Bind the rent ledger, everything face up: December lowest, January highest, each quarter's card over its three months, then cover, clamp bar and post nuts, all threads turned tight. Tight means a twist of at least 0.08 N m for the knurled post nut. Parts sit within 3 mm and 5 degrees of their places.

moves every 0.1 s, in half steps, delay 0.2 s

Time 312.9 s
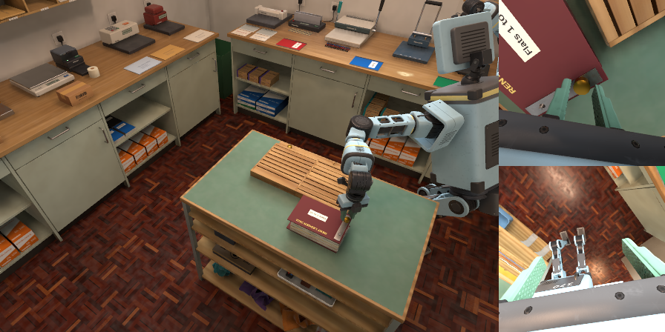C543 R770683668500600499589500545110e838665669 L604765460499600500597501522032e622709534

L469492587500468500500
L467498598500464500500
L465500603500462500500
L465500605500462500500
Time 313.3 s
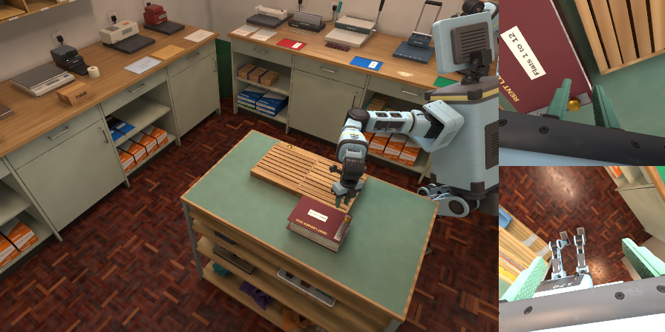C543 R770683668500600499589500545110e838665669 L599760475499600500592501540032e621707546

L465500605500462500500
L465502603502462499500
L465502603502462499500e521496573
L466500603500462500500
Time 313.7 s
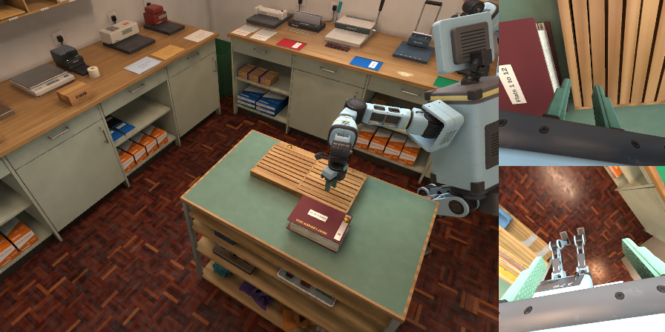C543 R770683668500600499589500545110e838665669 L591760498499600499576501565032e623708566

L465500603500462500500
L465500603500462500500
L465500603503462501500
L465500603503462501500
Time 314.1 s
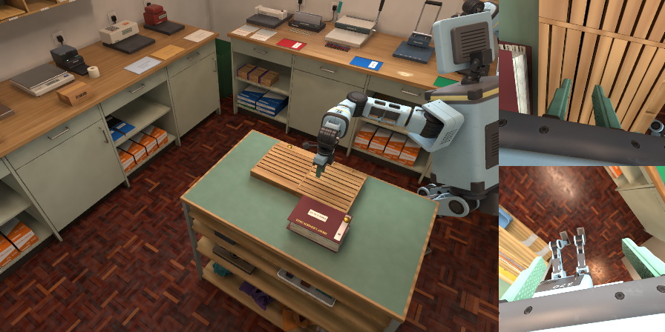C543 R770683668500600499589500545110e838665669 L584760521500600499555501584032e628708582

L465500603500462500500e528498545
L465500603500462500500e525494538
L465500603501462502500
L465500603501462502500
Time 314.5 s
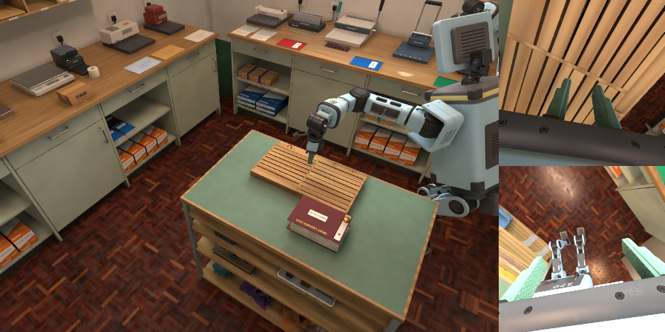C543 R770683668500600499589500545110e838665669 L576760543500600499529501596032e634709593

L465500603500462500500
L465502603502462499500
L466512601503462501500
L467524598501462502500
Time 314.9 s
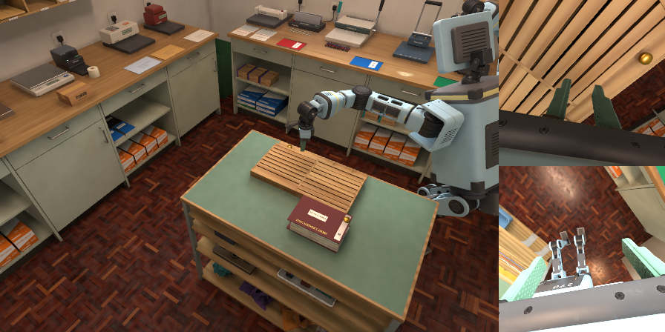C543 R770683668500600499589500545110e838665669 L568760566500600499501501600032e638710598

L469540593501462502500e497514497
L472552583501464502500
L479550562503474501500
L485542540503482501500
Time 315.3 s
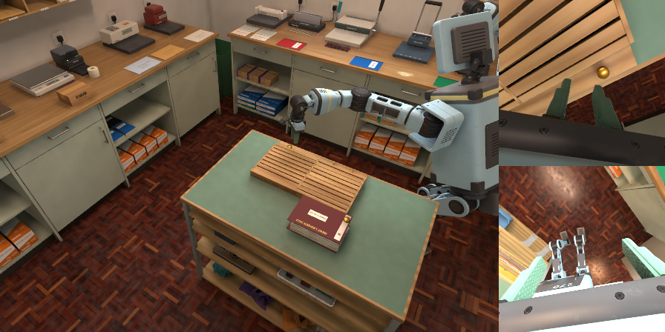C543 R770683668500600499589500545110e838665669 L562767587500600499473501596032e638712599

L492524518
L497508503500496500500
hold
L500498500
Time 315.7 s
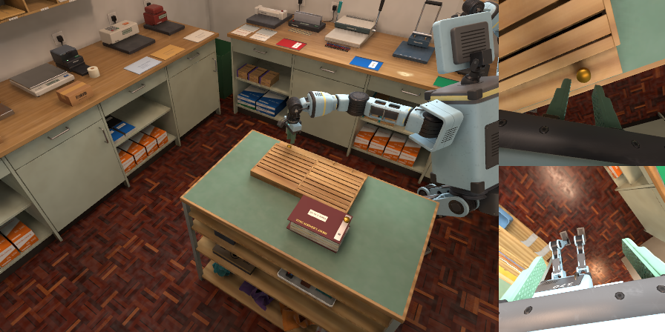C543 R770683668500600499589500545110e838665669 L559774595500600499462501593032e636717596

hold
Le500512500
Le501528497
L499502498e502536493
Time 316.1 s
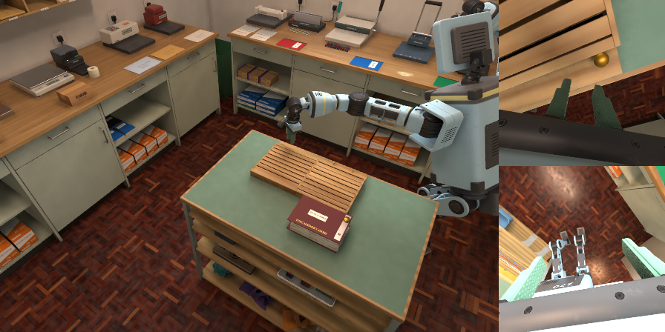C543 R770683668500600499589500545110e838665669 L559774595500600499462501592032e636717596

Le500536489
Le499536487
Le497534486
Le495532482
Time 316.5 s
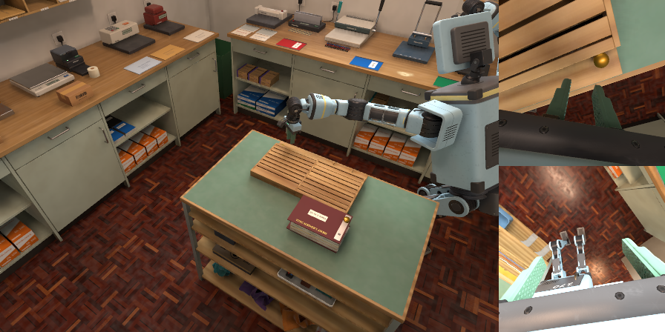C543 R770683668500600499589500545110e838665669 L559774595500600499462501592032e636723594

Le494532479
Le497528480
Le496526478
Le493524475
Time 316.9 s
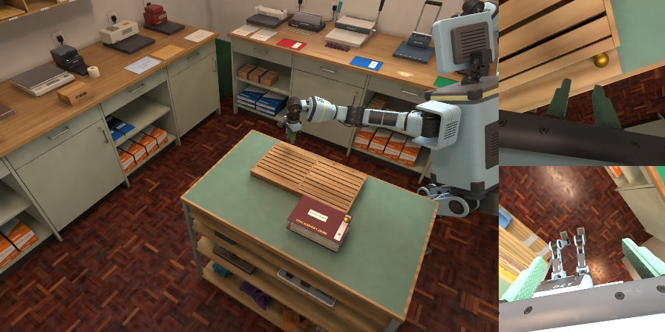C543 R770683668500600499589500545110e838665669 L559774595500600499462501592032e635731591

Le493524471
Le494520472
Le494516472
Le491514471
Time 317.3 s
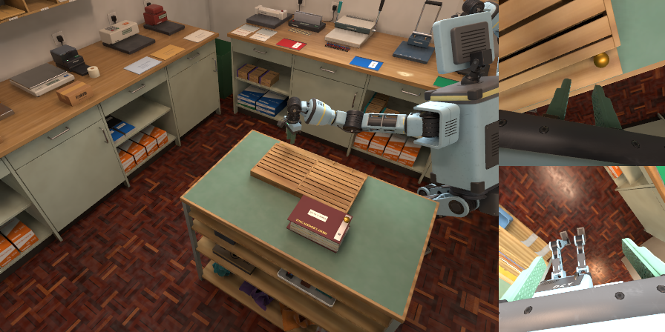C543 R770683668500600499589500545110e838665669 L559774595500600499462501593032e633736585

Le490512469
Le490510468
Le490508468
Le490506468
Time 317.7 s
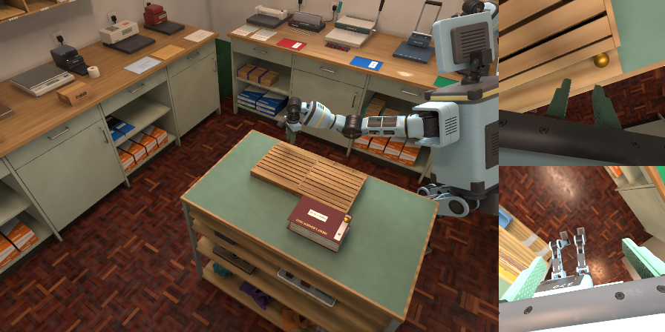C543 R770683668500600499589500545110e838665669 L559774595500600499462501593032e631739579

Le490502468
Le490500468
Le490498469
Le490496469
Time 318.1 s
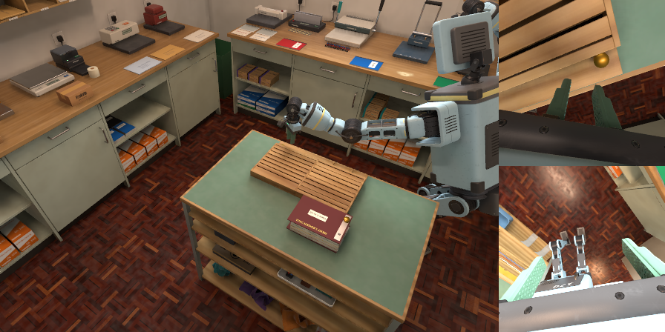C543 R770683668500600499589500545110e838665669 L559774595500600499462501593032e629740572

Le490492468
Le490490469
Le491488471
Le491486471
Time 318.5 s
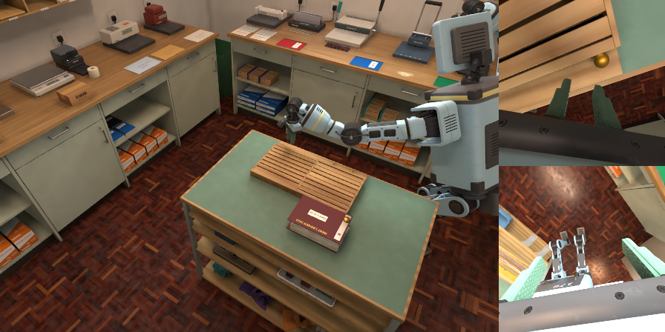C543 R770683668500600499589500545110e838665669 L559774595500600499462501593032e627739565

Le492486473
L496500500500492500500
L487498501500484500500
L482498505502474499500
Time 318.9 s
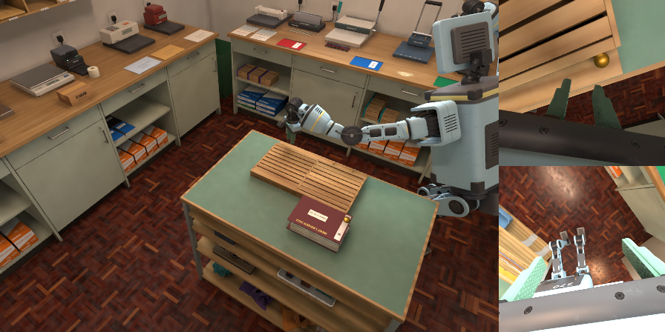C543 R770683668500600499589500545110e838665669 L559774595500600499462501592032e625737559

L478500504501468502500
L476500505501464502500
L475498503500464500500
L480498503500472500500
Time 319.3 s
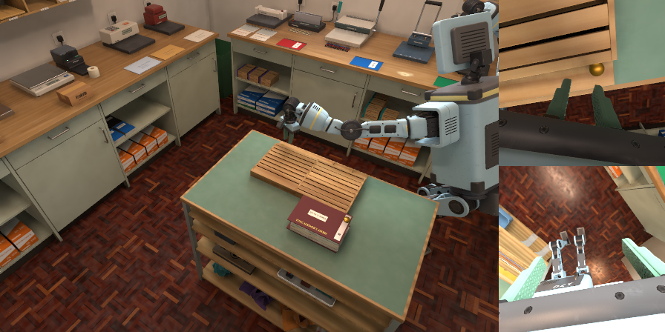C543 R770683668500600499589500545110e838665669 L555774595500600499443501582032e624732563

L488498502500480500500e504424533
L496500500498488501500e505448519
hold
hold
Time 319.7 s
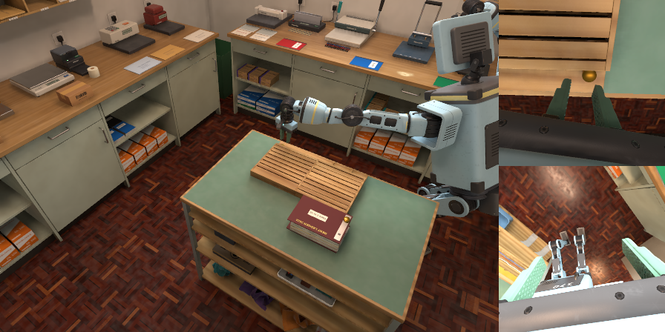C543 R770683668500600499589500545110e838665669 L551774596500600499428501570032e624717572

hold
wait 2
B503502503
B512507513
B523513525
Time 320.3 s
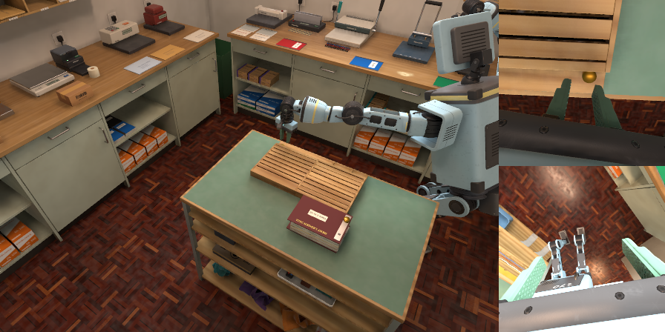C543 R770683668500600499589500545110e838665669 L551774596500600499428501569032e624715573

B528516531
B524514526
B512507513
hold
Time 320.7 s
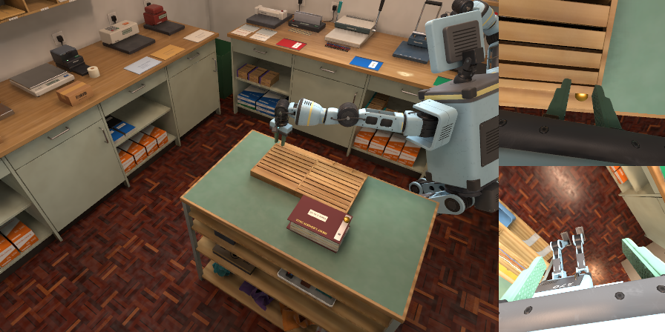C543 R755683673500600499586500550110e824665679 L541774587500600499424501564032e616715569

hold
hold
hold
hold
